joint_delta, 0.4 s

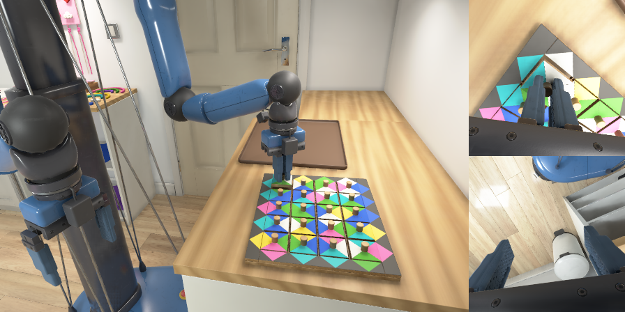R joints 8 -26 140 0 -114 -8, 258 -239 84, 0 0 -100, 0 100 0, 94. L joints -3 1 108 0 -110 -41, 436 199 42, 0 1 -100, 69 73 0, 12. Torso joints 691. Base. Camera 672 -436 430, -46 77 -44, 87 48 -5

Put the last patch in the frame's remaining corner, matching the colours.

L500498495500508501494 B500500500
